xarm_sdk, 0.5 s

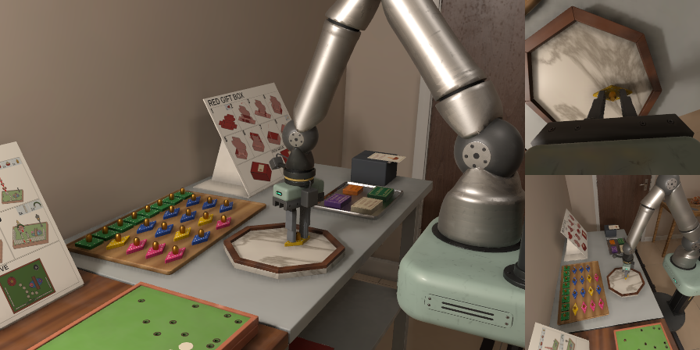R 418 -25 32, 0 0 -100, -38 -92 0, 26. Camera -93 1085 526, 46 -84 -28, -88 -48 1
arm.set_servo_cartesian([417.9, -24.7, 32.4, 179.8, 0.1, -22.5])
arm.set_gripper_position(199)

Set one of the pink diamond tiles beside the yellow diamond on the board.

arm.set_servo_cartesian([423.0, -25.5, 58.1, 179.8, 0.1, -21.5])
